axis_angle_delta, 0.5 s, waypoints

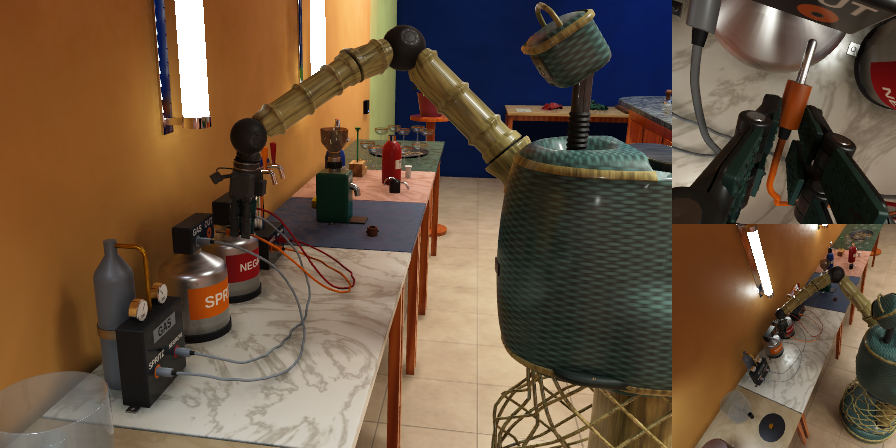R 812 -65 260, 12 -1 -99, -8 -100 0, 16. Base. Camera 400 1463 722, 11 -95 -28, -99 -12 0

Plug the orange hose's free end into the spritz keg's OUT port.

position: 1.4 0.2 -0.1; rotation: 0.49 0.52 -0.70 0.7; gripper: 0.0
base: 0.0 0.0 0.0
